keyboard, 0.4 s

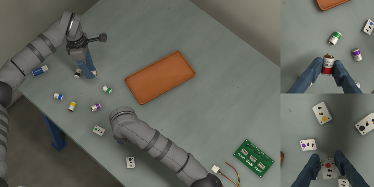R 6 1586 572, 5 98 21, -39 21 -90, 27. L -135 1565 806, 23 95 -23, -6 -22 -97, 19. Camera 2473, 3 91 42, 100 -3 0

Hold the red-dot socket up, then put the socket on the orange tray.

R> a15 r7 w18 i8 e13 x27 L> d4 r23 s24 k10 q13 j1 x19
